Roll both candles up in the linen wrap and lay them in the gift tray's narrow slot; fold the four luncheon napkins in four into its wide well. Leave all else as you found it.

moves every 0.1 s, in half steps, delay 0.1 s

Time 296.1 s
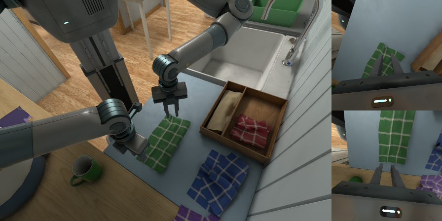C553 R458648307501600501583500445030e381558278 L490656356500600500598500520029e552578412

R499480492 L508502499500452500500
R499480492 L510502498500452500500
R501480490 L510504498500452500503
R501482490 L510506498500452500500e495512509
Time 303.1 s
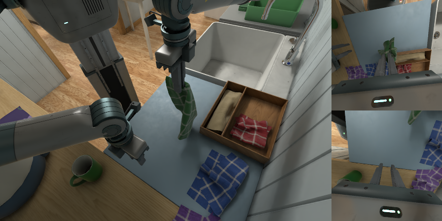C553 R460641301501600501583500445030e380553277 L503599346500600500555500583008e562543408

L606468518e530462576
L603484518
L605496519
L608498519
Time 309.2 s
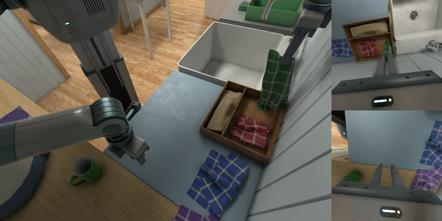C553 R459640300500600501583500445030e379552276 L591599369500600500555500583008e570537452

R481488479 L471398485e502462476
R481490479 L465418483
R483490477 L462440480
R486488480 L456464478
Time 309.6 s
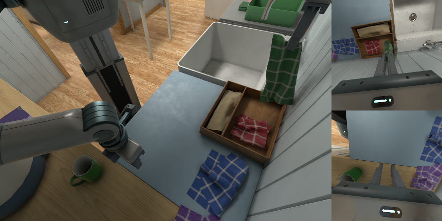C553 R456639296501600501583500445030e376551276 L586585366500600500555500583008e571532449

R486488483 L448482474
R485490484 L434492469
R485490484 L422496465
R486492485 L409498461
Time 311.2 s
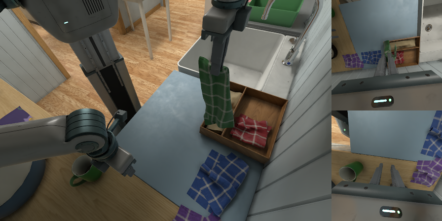C553 R453636291501600501583500445030e371548275 L521583340501600500555499583008e564532411

L394520482
L392528484
L392534484
L391540488
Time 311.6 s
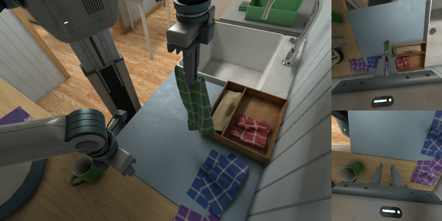C553 R453636291501600501583500445030e371548275 L503588337501600500555499583008e559535399

L392544491
L390546493
L397544493
L426532497
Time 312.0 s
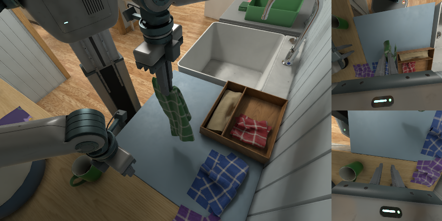C553 R453636291501600501583500445030e371548275 L487595335501600500555499583008e553539389

hold
L487502502
hold
hold
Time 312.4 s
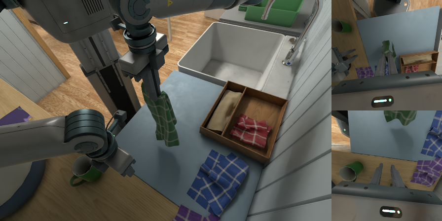C553 R453636291501600501583500445030e371548275 L480598335500600500555500583008e549543383

hold
hold
hold
L502500504
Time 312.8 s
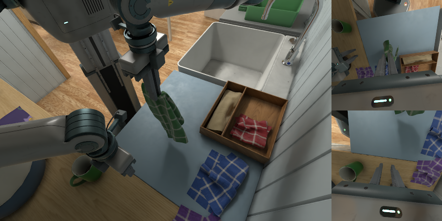C553 R453636291501600501583500445030e371548275 L480598335500600500555500583008e549543383

L502500504
hold
hold
hold
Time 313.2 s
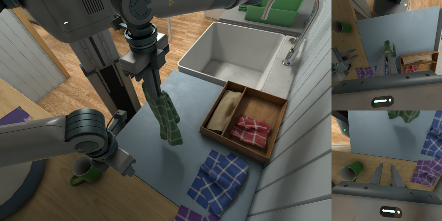C553 R453636291501600501583500445030e371548275 L481598335500600500555500583008e549543383

hold
hold
hold
hold
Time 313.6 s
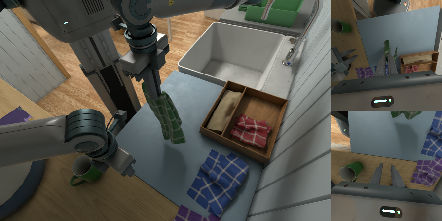C553 R453636291501600501583500445030e371548275 L481598335500600500555500583008e549543383

hold
hold
hold
hold
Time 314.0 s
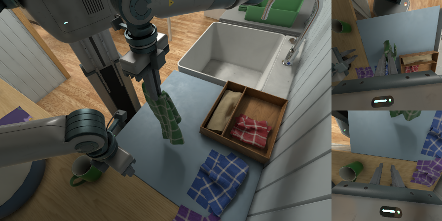C553 R453636291501600501583500445030e371548275 L481598335500600500555500583008e549543383

hold
hold
hold
hold
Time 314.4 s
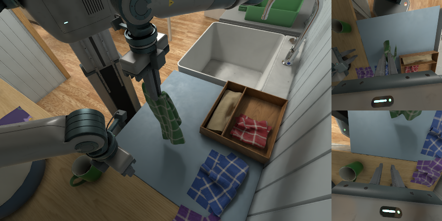C553 R453636291501600501583500445030e371548275 L481598335500600500555500583008e549543383

hold
hold
hold
hold
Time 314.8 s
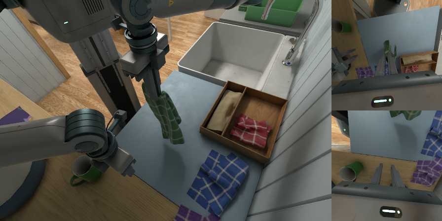C553 R453636291501600501583500445030e371548275 L481598335500600500555500583008e549543383

hold
hold
hold
hold
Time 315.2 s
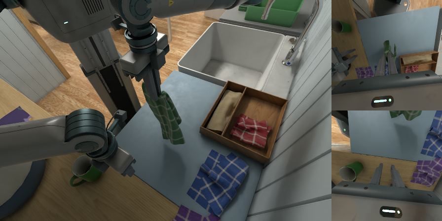C553 R453636291501600501583500445030e371548275 L481598335500600500555500583008e549543383

hold
L485516484e487504484
L472534468
L469546465
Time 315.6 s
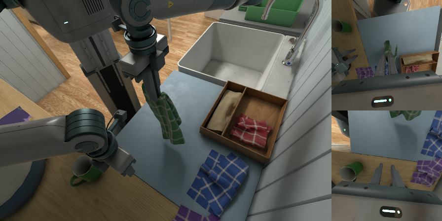C553 R453636291501600501583500445030e371548275 L479600333500600500555500583008e547543381

L478548476
L493546502
L508544525
L520536544
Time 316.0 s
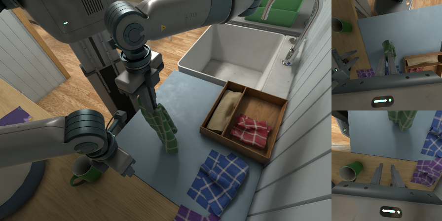C553 R452636290501600501583500445030e371548275 L477609331500600500555500583008e545548380

L529528552
L535522557
L538520560
L540518561
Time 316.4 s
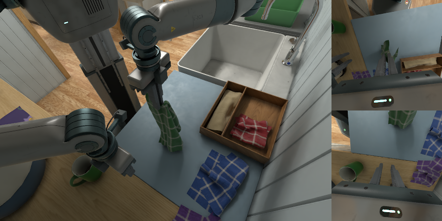C553 R453636291501600501583500445030e371548275 L482613340500600500555500583008e551552389

L539520562
L537526561
L536532560
L535538557
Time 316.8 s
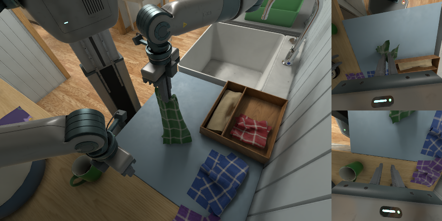C553 R453636291501600501583500445030e371548275 L489618349500600500555500583008e557554400

L535542557
L534548556
L534552553
L531554550e518518565
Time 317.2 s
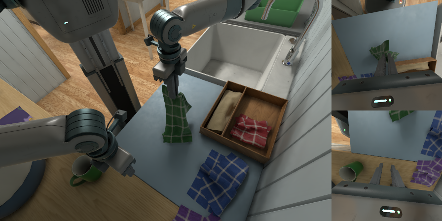C553 R453636291501600501583500445030e371548275 L495626359500600500555500583008e561558412

L529556549
L529560546
L526564543
L526570541
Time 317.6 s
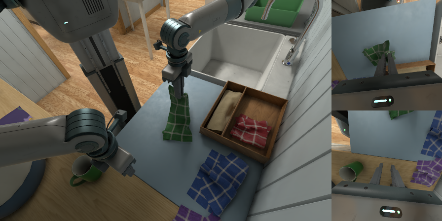C553 R453636291501600501583500445030e371548275 L500636366500600500555500583008e563562423

L523568538
L516548527
L508524515
hold
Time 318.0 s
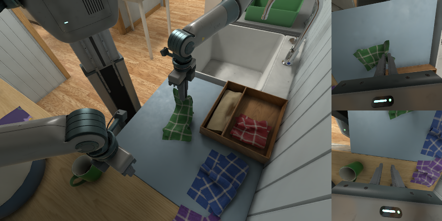C553 R453636291501600501583500445030e371548275 L503645371500600500555500583008e563565430

hold
hold
hold
R509506526 L507518519
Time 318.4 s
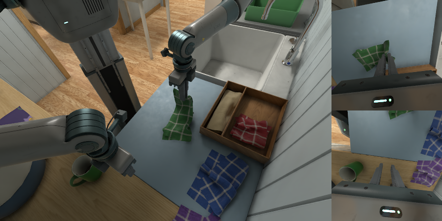C553 R453636291501600501583500445030e371548275 L504645371500600500555500583008e563566430

R519512551 L514536539
R528518572 L520552554
R533518578 L521558558
R533520578 L520560554e501508554
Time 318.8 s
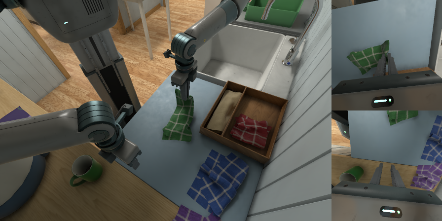C553 R457638300500600500583500445030e377551276 L506653378500600500555500583008e563568438

R533522578 L518560550
R530522576 L513560546
R528518572 L513558540
R518512553 L506542529
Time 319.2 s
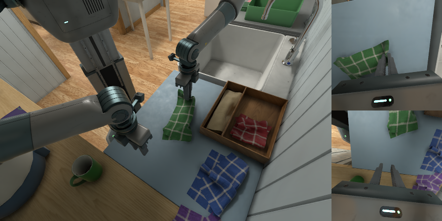C553 R462642313500600500583500445030e387555279 L510664386500600500555500583008e563570446

hold
hold
hold
R497498500
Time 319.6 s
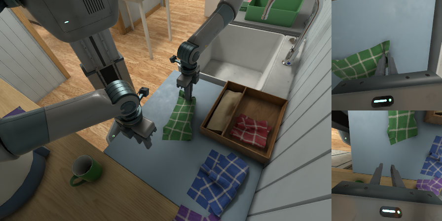C553 R464643317500600500583500445030e389557280 L510666388500600500555500583008e562570448

hold
hold
L499504502
L499508502500500500510
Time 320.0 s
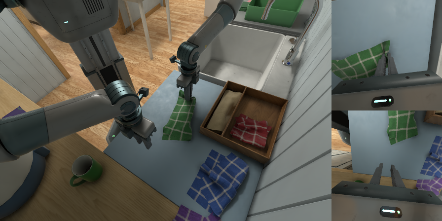C553 R464643317500600501583500445030e389557280 L510666388500600500555500583008e562570448

L499508502
L499504504500500500505
L502500507
L504498511500500500508
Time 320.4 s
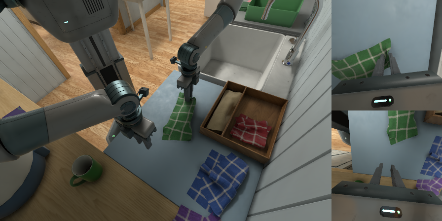C553 R464643317501600501583500445030e389557280 L510668388500600500555500583016e562571449

L504498514
L504498514500500500517
L502498510
L502496507498502499500
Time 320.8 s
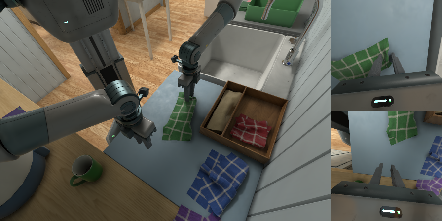C553 R464643317501600501583500445030e389557280 L512668390500600500555500583033e562570451

L499480507498508499500
L498462506500514500500
L493446505500518500500
L492444503500520500500
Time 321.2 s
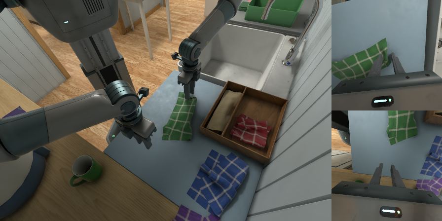C553 R464643317500600501583500445030e389557280 L512663391500600500560500580033e563567452

R499500502500498500500 L492460503500528500500e509476489
R502500504500494500500 L492478503501538498500
R503502508500492500500 L492492503501544498500
R508504512500492500500 L490496505500546500500
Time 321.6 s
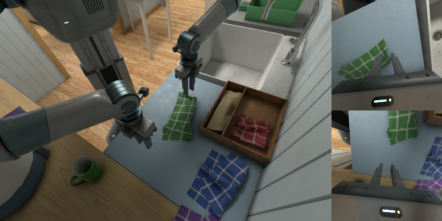C553 R464643317500600501585500447030e390557280 L511658392500600500575500566033e565564451

R510508516500492500500 L490498505500546500500
R514510520498492499500 L490498505500546500500
R517512526498492499500 L490498505500546500500
R521514528500492500500 L490498505500548500500
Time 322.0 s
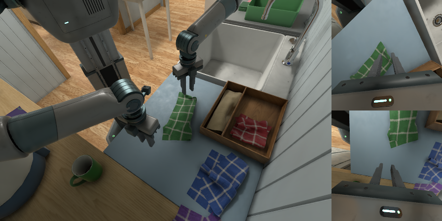C553 R467645320501600500587500451030e393558281 L509658392500600500590500544033e565563450

R524516531500492500500 L490498505500548500500e503488484
R525518535500492500500 L490498505501546498497
R528518538500492500500 L490498505501546498500
R530520539500492500500 L489498504500546500500
